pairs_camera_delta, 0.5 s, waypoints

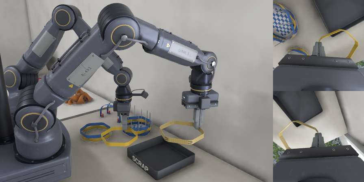R 212 118 850, 1 95 30, 98 -6 17, 0. L -49 154 1057, 2 95 30, -4 30 -95, 1. Base. Camera 576, -1 -95 -31

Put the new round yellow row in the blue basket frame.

R: position x=+0 y=+0 z=+0 grip=-1 | L: position x=+15 y=-82 z=+138 rotation rx=-0.1 ry=-26.1 rz=-8.1 | base forward=+0 left=+0 turn_left=+0.0
